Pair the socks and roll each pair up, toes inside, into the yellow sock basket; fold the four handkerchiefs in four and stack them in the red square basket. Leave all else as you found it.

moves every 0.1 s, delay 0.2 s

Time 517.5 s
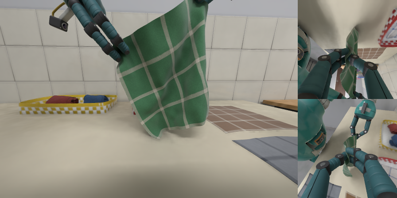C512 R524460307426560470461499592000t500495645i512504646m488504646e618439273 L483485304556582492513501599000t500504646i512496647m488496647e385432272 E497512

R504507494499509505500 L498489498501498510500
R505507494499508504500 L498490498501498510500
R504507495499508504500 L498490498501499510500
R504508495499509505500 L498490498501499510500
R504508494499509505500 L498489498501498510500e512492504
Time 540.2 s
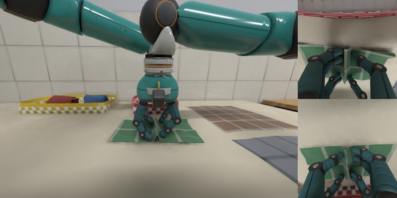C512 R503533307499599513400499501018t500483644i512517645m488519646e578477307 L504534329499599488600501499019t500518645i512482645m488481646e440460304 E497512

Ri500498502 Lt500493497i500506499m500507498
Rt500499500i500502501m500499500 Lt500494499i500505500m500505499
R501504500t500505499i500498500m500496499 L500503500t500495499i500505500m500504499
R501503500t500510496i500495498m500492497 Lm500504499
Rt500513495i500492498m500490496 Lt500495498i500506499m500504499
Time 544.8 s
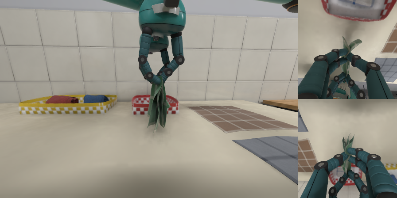C512 R505498308499599515401501487000t500494643i512508645m488507645e579454305 L502500330503599485599499513000t500506644i512492645m488493645e437443301 E497512

R506496507500486499500 L495495503500486499500
R506495507501486499500 L495496503500485499500
R506495507501485499500 L495496503500485499500
R506496507501485499500 L495496503500486499500
R506496508500486499500 L495496502500486499500
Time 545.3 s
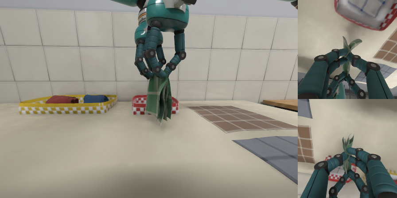C512 R508495311497599515407503464000t500494643i512508645m488507645e582454304 L500497332508599487593498537000t500506644i512492645m488493645e432441300 E497512

R505496508500486499500 L495495502500485499500e491493496
R505495508501485499500 L495495501500485499500e491491495
R505496508501485499500 L496495501501486499500
R505496509501485500500 L496496501501486499500
R505497509501486500500 L496497501501485499500
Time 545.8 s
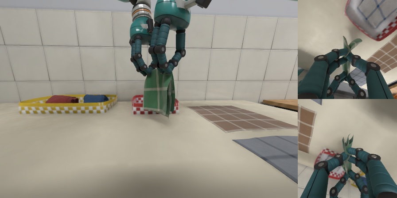C512 R511492315494599515420505440000t500494643i512508645m488507645e586454303 L497494333513599489580496561000t500506644i512493645m488493645e428438298 E497512

R505497510501486499500 L496498501501485499500
R504498510501485499500 L496498501501485499500
R503499510501485499500 L496498501501485499500
R503499511502485499500 L497498501501485499500
R504499511502485499500 L497499501501485499500
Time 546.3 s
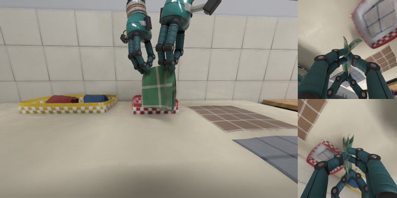C512 R513490320491599515440507420000t500494643i512508645m488507645e589455302 L495492334517598496560493580000t500506644i512493645m488493645e423435296 E497512

R504499510502485499500 L498499500501485499500
R503499511501486499500 L498499500501485500500
R502499511501486499500e502499499 L498499500502486500500
R502499511502485500500 L498499500502486500500
R502499511502485500500 L498499499502485499500
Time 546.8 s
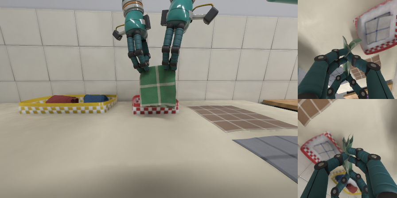C512 R515490326489598515464510407000t500494643i512508645m488507645e590457302 L494491334518598503535491593000t500506644i512493645m488493645e420433294 E497512

R502499512502485500500 L499500499501485500500
R502499512502485499500 L499499500501485500500
R502499512502485499500 L500498500502485500500
R501500510501487500500 L499499500502486500500
R500500506501492500500 L499500500501491500500
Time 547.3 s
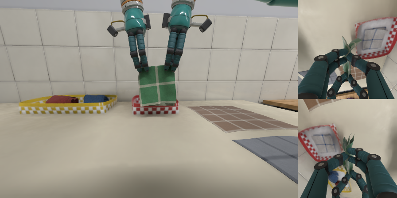C512 R516489332485598514491513401000t500494643i512508645m488507645e591458302 L493491334517598511509488599000t500506644i512493645m488493645e418430292 E497512

hold
hold
R501500500
hold
hold
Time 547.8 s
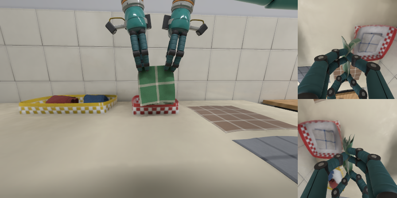C512 R516489335484598514504515401000t500494643i512508645m488507645e590458302 L493491334515598515495486599000t500506644i512493645m488493645e419428291 E497512

hold
R500500509502500500500 L499500508502500500500
R500499517504500501500 L499499517504500500500
R500499521504500501500 L499499521504501500500
R501500521504500500500 L500499521505501500500
